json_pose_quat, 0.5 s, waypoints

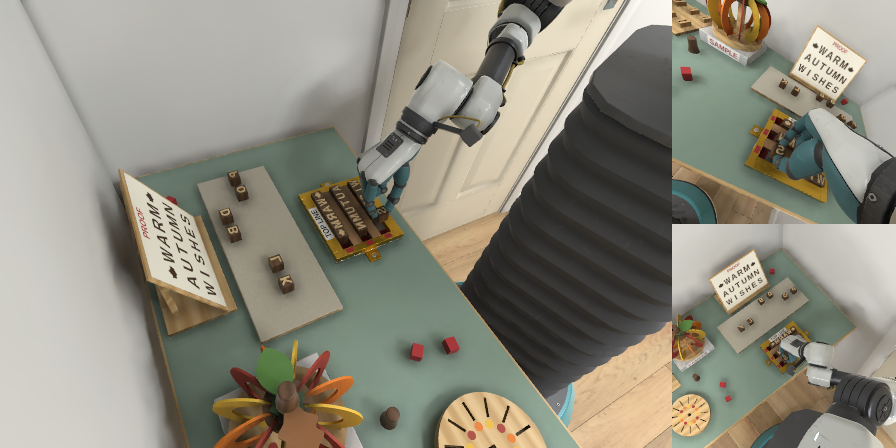R 272 -324 58, 6 17 -98, 94 -34 0, 6, tips 15 33 124, 16 63 125, 7 45 63, -10 43 56, -22 42 51. Base. Camera 707 -90 597, -50 -38 -78, -68 73 8
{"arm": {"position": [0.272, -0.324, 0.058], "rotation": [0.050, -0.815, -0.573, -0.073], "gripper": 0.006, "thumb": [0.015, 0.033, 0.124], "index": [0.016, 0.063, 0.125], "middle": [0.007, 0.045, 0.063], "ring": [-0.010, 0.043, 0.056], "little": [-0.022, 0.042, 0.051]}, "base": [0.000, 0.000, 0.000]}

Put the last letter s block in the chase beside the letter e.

{"arm": {"position": [0.270, -0.323, 0.050], "rotation": [0.026, -0.816, -0.569, -0.097], "gripper": 0.000, "thumb": [0.016, 0.045, 0.121], "index": [0.017, 0.051, 0.122], "middle": [0.007, 0.044, 0.063], "little": [-0.021, 0.041, 0.051]}}
